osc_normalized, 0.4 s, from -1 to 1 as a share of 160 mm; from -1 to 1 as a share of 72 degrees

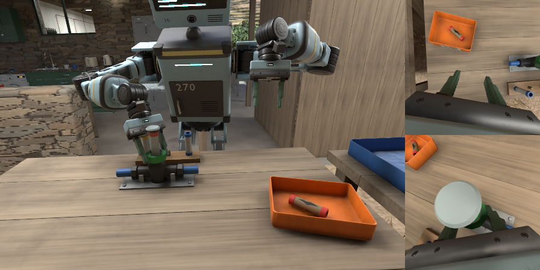R 622 -57 84, 43 40 -81, 68 -73 0, 57. L 541 273 223, 38 -5 -92, -14 -99 -1, 55. Camera 1199 157 380, -92 -11 -36, -11 99 -3

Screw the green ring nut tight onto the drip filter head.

[-0.001, 0.014, -0.008, -0.003, 0.002, -0.491, 0.20, 0.000, -0.001, 0.000, 0.000, 0.000, 0.000, 0.00]
